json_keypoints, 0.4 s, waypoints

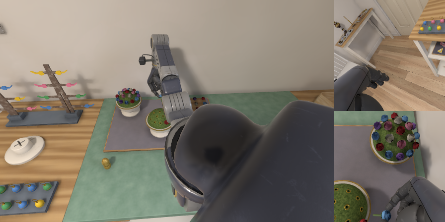R 414 -605 156, -56 16 -81, 81 -8 -58, 7, tips 15 32 124, 15 63 125, 7 44 71, -10 40 63, -21 40 57. L 422 442 294, 0 0 -100, -100 0 0, 96, tips 15 12 123, 21 -106 124, 4 -106 125, -13 -107 122, -28 -104 102. Base. Head -60 43. Camera 74 -72 638, 36 -63 -68, -87 -50 0
{"right": {"points": [481.1, -624.6, 252.8, 402.8, -603.9, 163.2, 424.4, -606.1, 147.8], "thumb": [15.3, 31.6, 123.9], "index": [15.3, 62.6, 124.8], "middle": [6.6, 43.9, 70.7], "ring": [-9.8, 40.4, 62.6], "little": [-21.3, 39.6, 56.5]}, "left": {"points": [422.5, 442.4, 414.2, 364.3, 442.3, 294.4, 480.3, 442.2, 294.1], "thumb": [15.1, 12.0, 123.1], "index": [21.1, -105.7, 124.2], "middle": [4.0, -106.2, 125.3], "ring": [-12.5, -106.9, 121.5], "little": [-28.1, -104.4, 102.2]}, "base": [0.0, 0.0, 0.000], "head": [-1.051, 0.751]}

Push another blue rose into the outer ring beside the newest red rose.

{"right": {"points": [483.7, -611.9, 232.4, 403.7, -587.8, 145.5, 422.7, -589.0, 131.0], "thumb": [15.2, 33.6, 123.5], "index": [15.4, 60.8, 124.4], "middle": [6.5, 43.8, 70.6], "ring": [-9.9, 40.6, 62.5], "little": [-20.8, 39.5, 56.8]}, "left": {"points": [422.2, 442.6, 414.4, 363.9, 442.3, 294.6, 479.9, 442.2, 294.2]}, "base": [-0.2, -0.1, 0.000], "head": [-1.048, 0.751]}
